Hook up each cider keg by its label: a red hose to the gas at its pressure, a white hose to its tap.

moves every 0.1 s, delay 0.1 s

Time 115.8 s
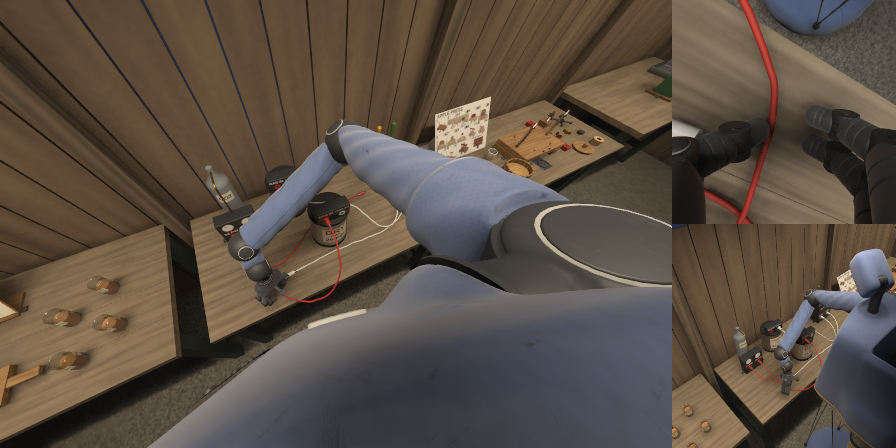C559 R437738312500600500438500421035t500471675i515529678m485529677e506606381 E474558

R500499499i500508502m500507502
R500493499t500497501m500507502
R500485499
R499474499t500499500i500498499m500499499
R499468498t500501499i500495498m500495498
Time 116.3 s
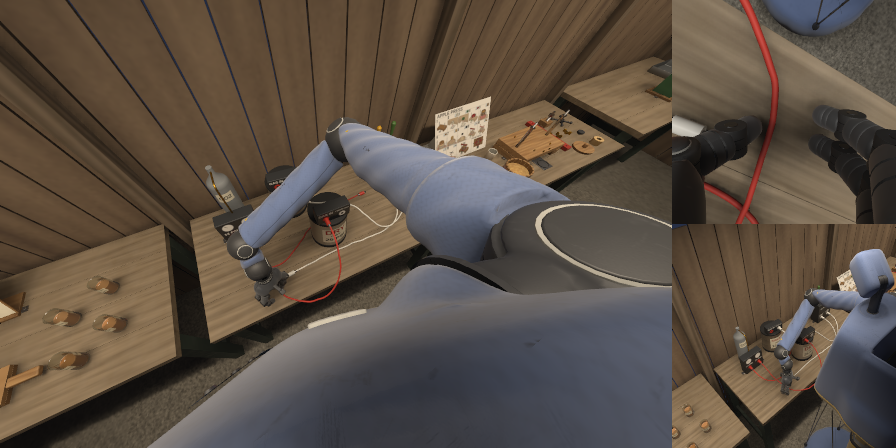C559 R438734312500600500438500421047t500467677i515536680m485536680e507602382 E474558

R500475499e497482506
R500489499e498490503
Ri500498500e499498500
Rm500499500
Rt500493499i500507499m500507499
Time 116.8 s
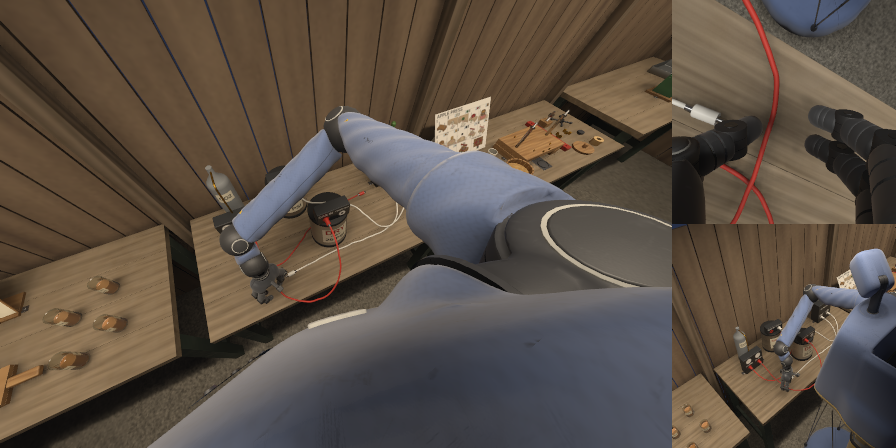C559 R437726312500600500438500421041t500468676i515532678m485531678e505598384 E474558

R501497500500497500500t500491491i500505485m500505485
R502495502500492500500t500496486i500503482m500503482
R505492507501485501500t500502484i500499485m500499485
R508491510501478501500t500506490i500494494m500493494
R510491513500473501500i500491498m500491498
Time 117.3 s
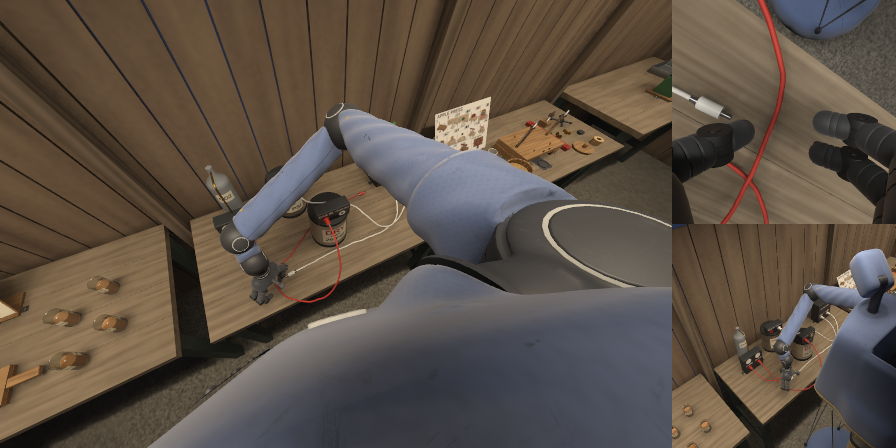C559 R439724314500600500448500415047t500464664i515533662m485534662e507596385 E474558

R510493515500471501500t500503499i500495500m500495500e514480511
R511495516500471501500t500504500i500495500m500495500e513479510
R511496516500471501500t500506500
R511496516500470501500t500502499i500495499m500495499
R511496516500470501500t500499500i500499500m500499500
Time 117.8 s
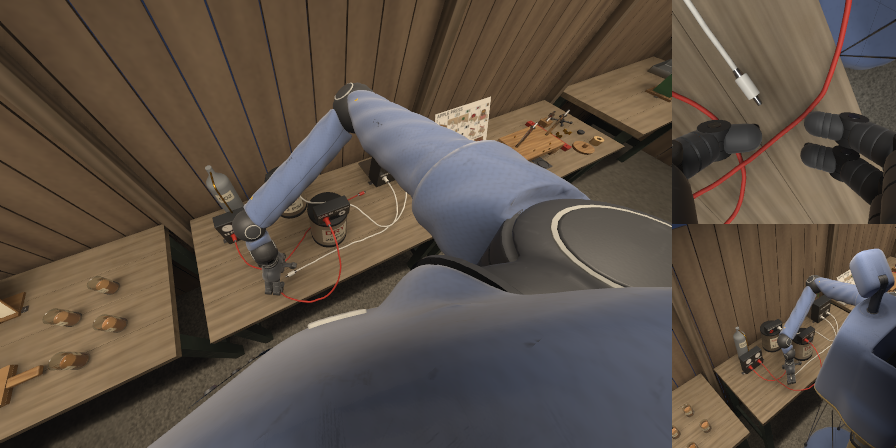C559 R445721323498600500503500400030t500472659i515525660m485525660e515584391 E474558

R511496515500472501500t500502499i500497499m500497499
R510496514500474501500t500510496i500493497m500493497e513482507
R509497511500479500500t500503500i500501500m500501500e509486505
R505497507500485500500e507492503
R503498504500491500500e506495502
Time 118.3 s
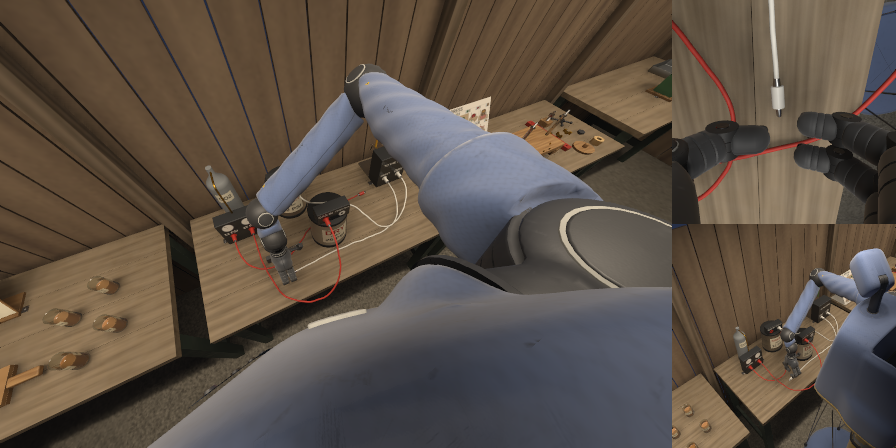C559 R449720330497600499544500410019t500478656i515520658m485519658e519577394 E474558

hold
hold
hold
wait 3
R500499498
hold
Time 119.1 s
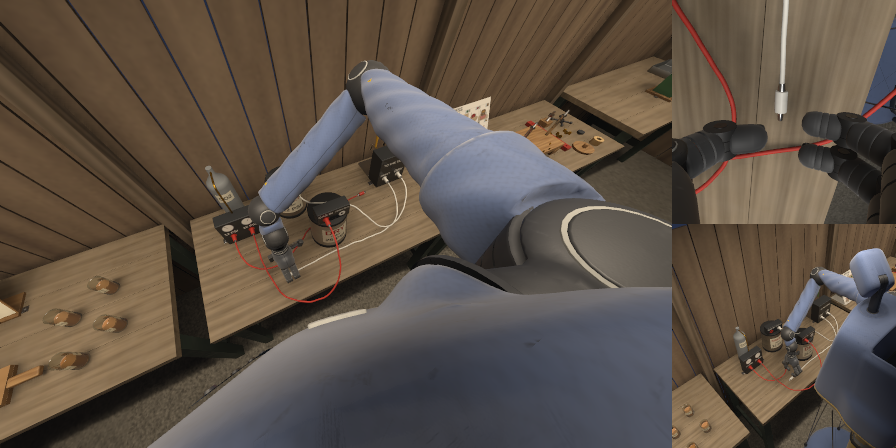C559 R450720331497600498551500414027t500475658i515524660m485524660e520576394 E474558

R500499498
hold
hold
R501508501501499500500
R502519503501498499500
R504532505501496499500
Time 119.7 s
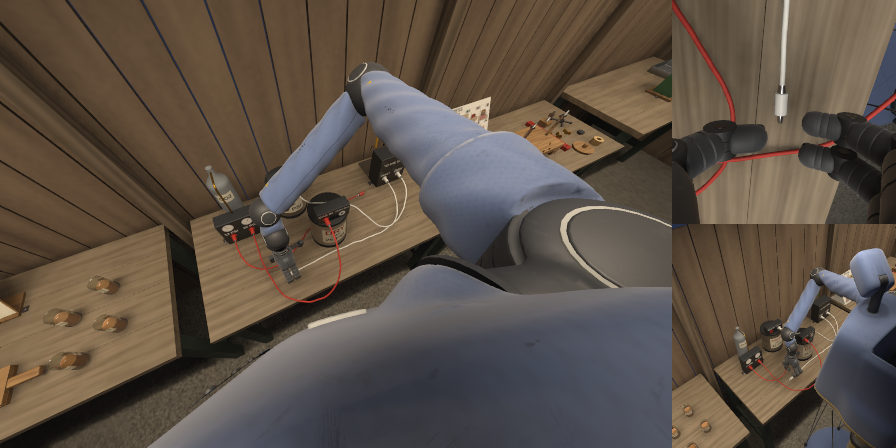C559 R451724332498600499552500415027t500475658i515524660m485524660e520579394 E474558

R504540507501495499500
R503539504e511536493
R501532502e514537492
R501521500e510525494
R500513499
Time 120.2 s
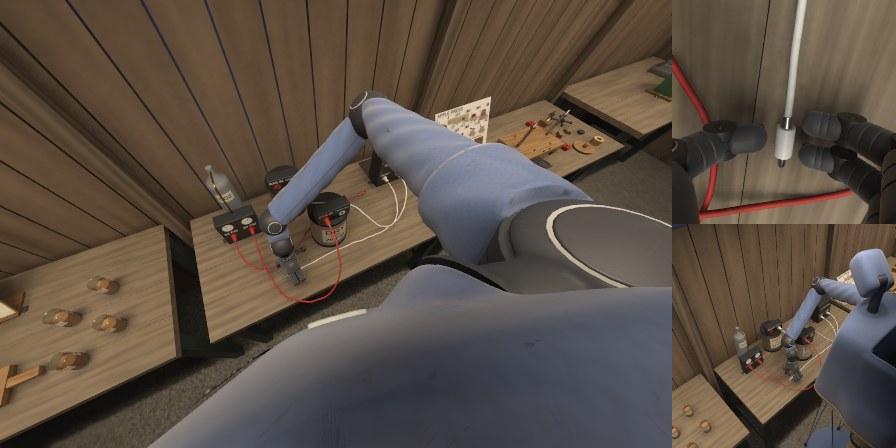C559 R453741334499600499556499417027t500475658i515524660m485524660e523592391 E474558

hold
R500501499
Rt500500501
Ri500501501
Rt500503501i500497501m500497501
Rt500504501i500496501m500496501
Rm500496501
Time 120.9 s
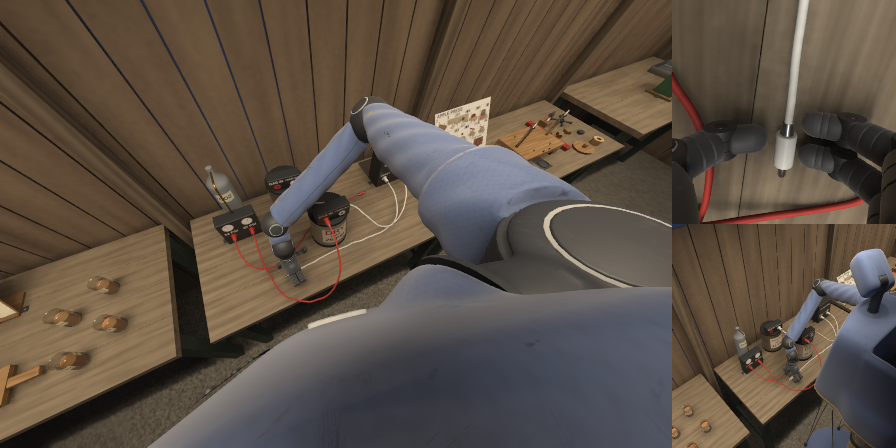C559 R452743334499600499556500417025t500476658i515523659m485523660e524595390 E474558

Rt500504500i500496500m500495500
Ri500496500m500495500
Rt500503500i500496500m500495500
Rt500503501i500496501m500495501
Rt500498501i500496501m500501500
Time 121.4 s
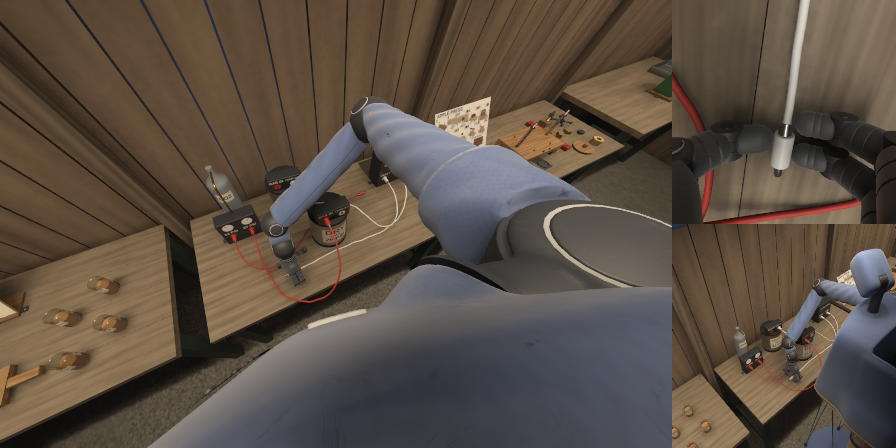C559 R452743334499600499556500417014t500480658i515517659m485517660e524595390 E474558

Ri500496501
Ri500499500
R499501499t500508496i500495497m500492497
Rt500517491i500488494m500485493
Rt500523486i500483490m500480489
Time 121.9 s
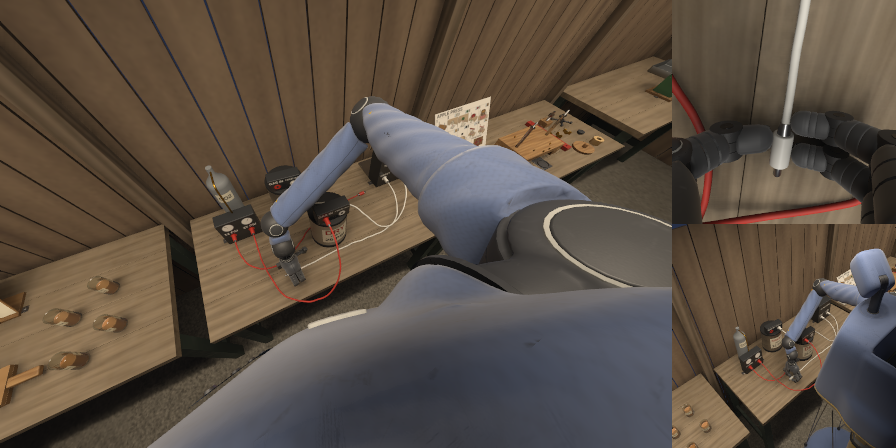C559 R452743334499600499556500417013t500480658i515514659m485517659e524595390 E474558

Rm500481490
Ri500483491
hold
Rt500521487
R500498499m500480490
R500490500
R501478500501501500500
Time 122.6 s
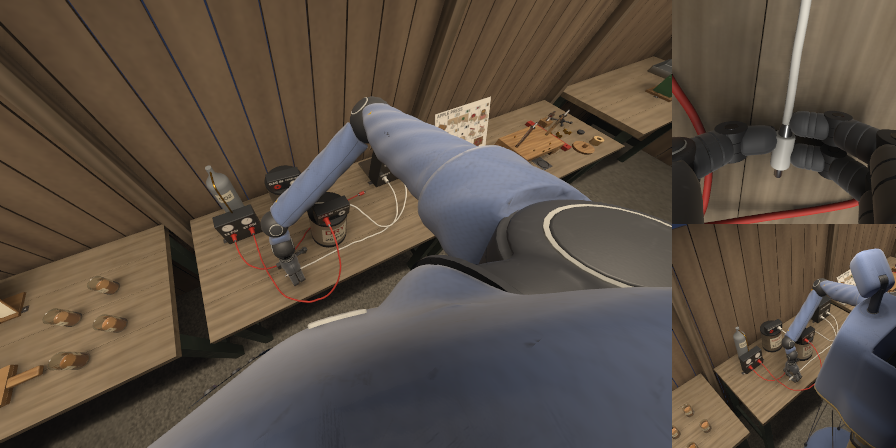C559 R453743334499600499556500417008t500483657i515514659m485515660e524594390 E474558

R505462501501505500500
R511451502500510499500e516469512
R519448504500518499500e526468513
R526451506500525499500e535473511
R531453506500529499500i500482490e540474510
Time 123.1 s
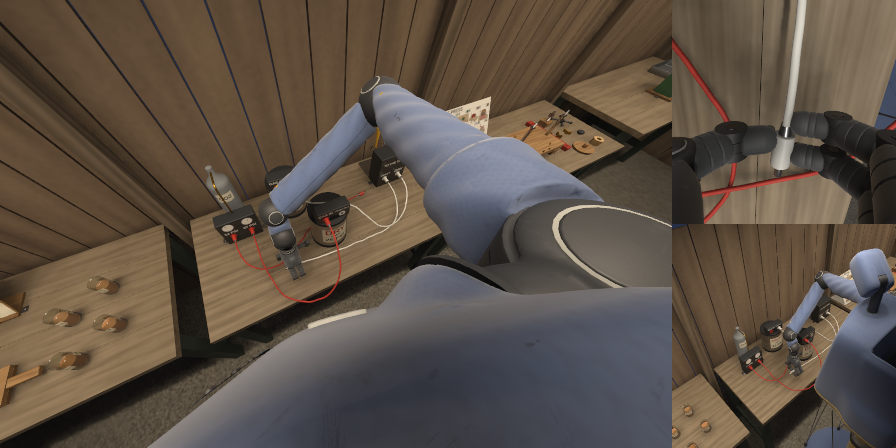C559 R459721336498600500539501408008t500483657i515514659m485515660e535581396 E474558

R532453506499530499500e540471508
R532453505499530499500
R531451506500530499500
R531452506500530498500
R531453508499530498500e542466501
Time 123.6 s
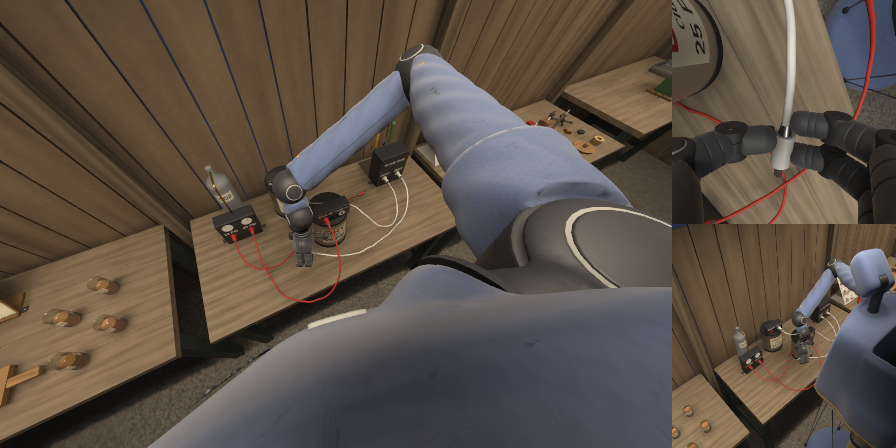C559 R473699339498600501491500400008t500483657i515513659m485515660e552568399 E474558

R533456513499530498500
R537460517500530498500
R543470519500530499500
R547478522499530499500e573482484
R550486522499529499500e573487480
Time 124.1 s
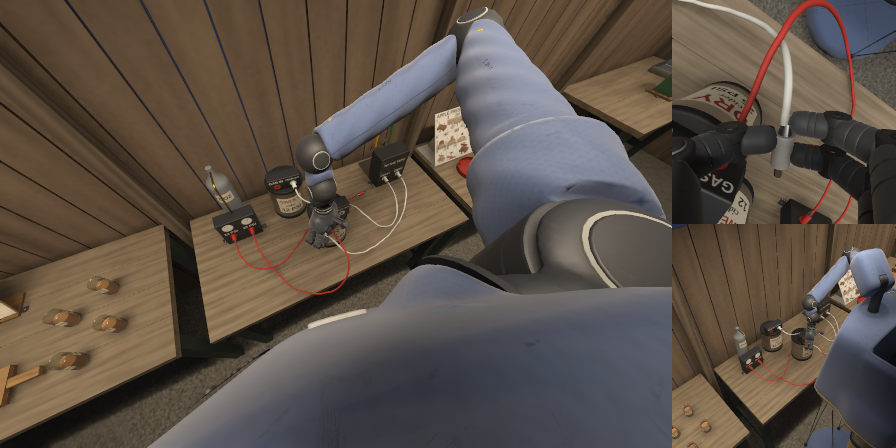C559 R495677349499600501436500423008t500483657i515513659m485515660e587551395 E474558

R546493522500528499500e567493478
R534512521500522499500
R518529520500513499500
R505532514500505499500
R499523509500502499500
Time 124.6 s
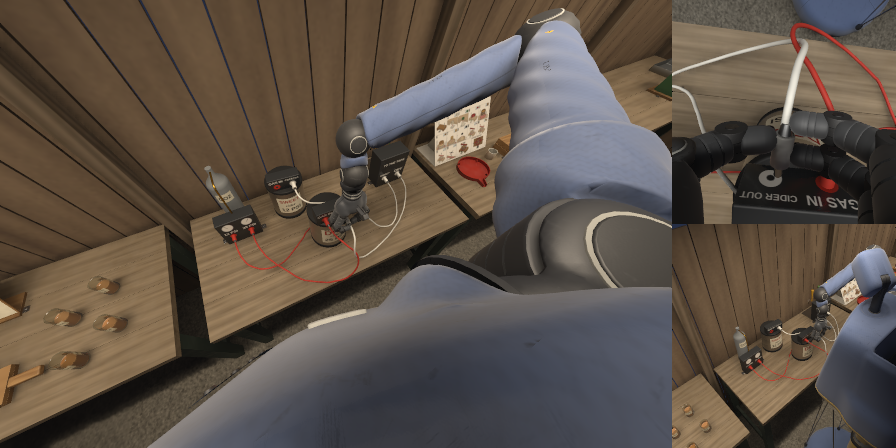C559 R511681360499600500412499452008t500483657i515514659m485515660e605553388 E474558

R498511503
hold
hold
R500499498
hold
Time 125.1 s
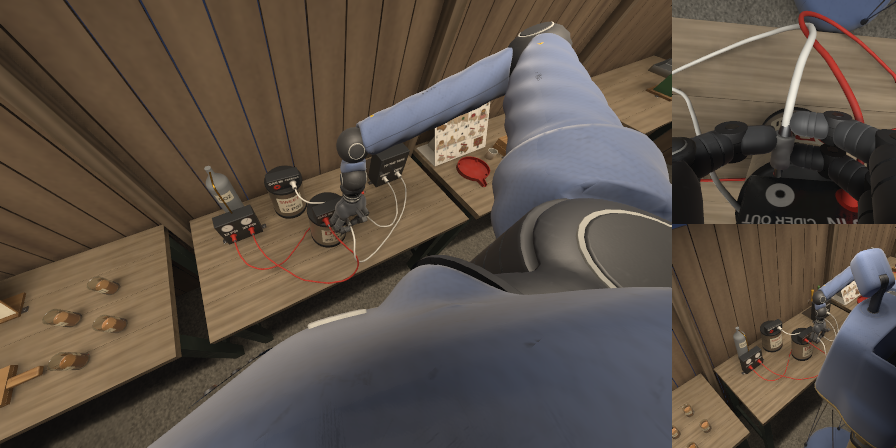C559 R512687362500600500412500453008t500483657i515514659m485515660e606557388 E474558

R499499499500499500500
R497499501500497500500e501497500
R496499503500496500500
R495498505500496499500
R495498505500497499500
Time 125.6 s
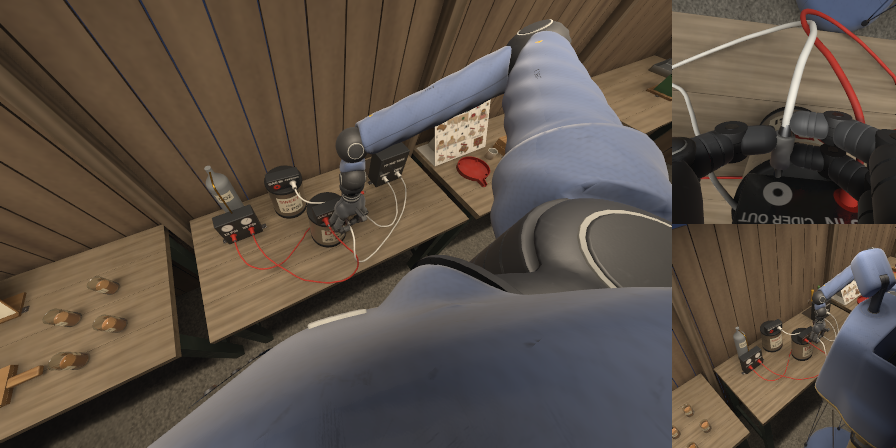C559 R511688363500600500414500450008t500483657i515514659m485515660e604556389 E474558

R495498505500498500500
R496499505
R497499505
R496498505
R496498505
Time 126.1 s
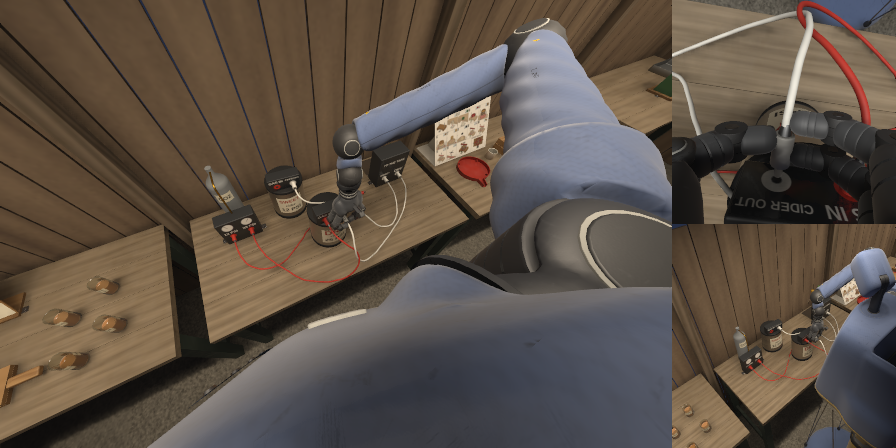C559 R509688367500600499415500448008t500483657i515514659m485515660e603556389 E474558

R496498505
R494499510
R491498515
R495498508
R499498500
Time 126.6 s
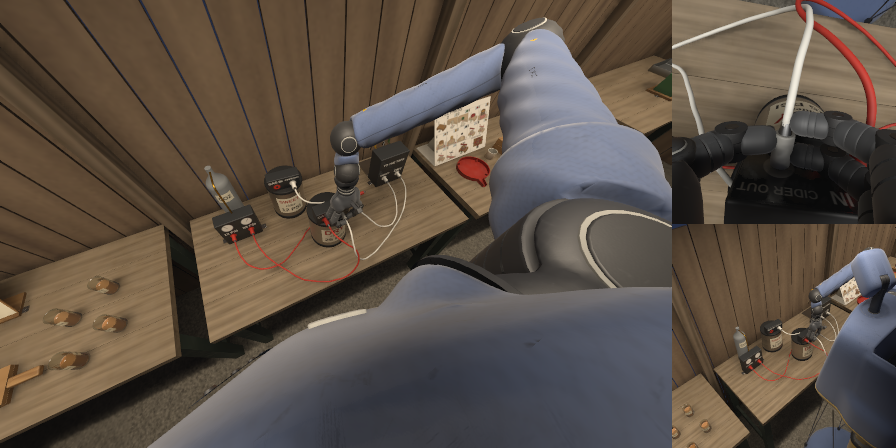C559 R507688371501600499415500448008t500483657i515514659m485515660e601556390 E474558

R499498497
hold
R499498497
hold
Rm500480489
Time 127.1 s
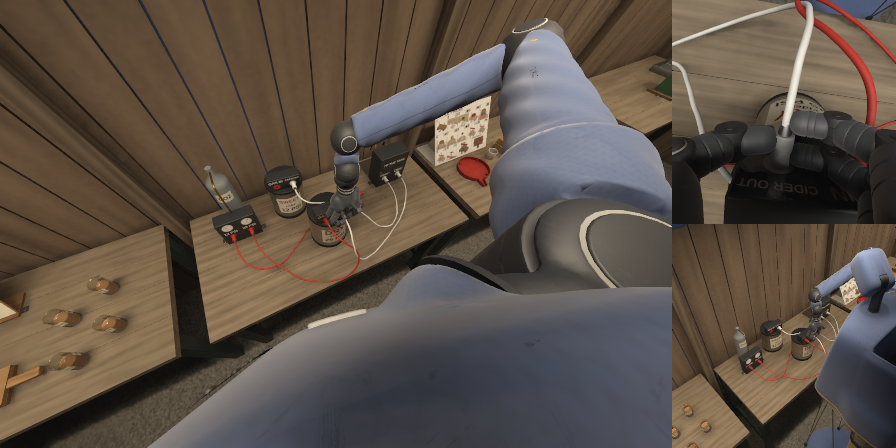C559 R508688370500600500415500448008t500483657i515513659m485515660e602556389 E474558

R500499498t500515491i500488493m500486492
R500500498t500502498i500501498m500499498
Rt500492501i500509500m500508500e502497500
Rt500491501i500511500m500510500
R500499498t500491503i500511501m500510501
